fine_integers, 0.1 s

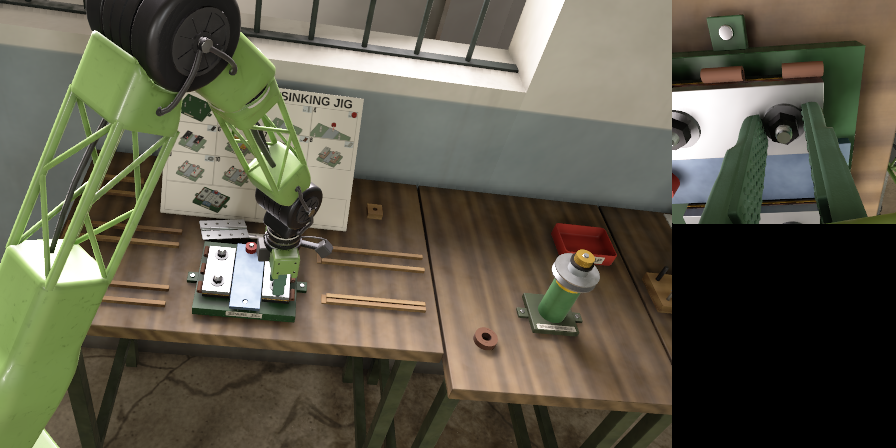R 645 12 39, 0 0 -100, -58 -81 0, 26. Base. Camera 17 -529 1003, 60 42 -68, 67 -73 15
64477,1167,3862,29923,-9562,-12,2571,0,0,0

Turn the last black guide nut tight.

64477,1168,3762,29917,-9562,-16,3589,15,-7,0
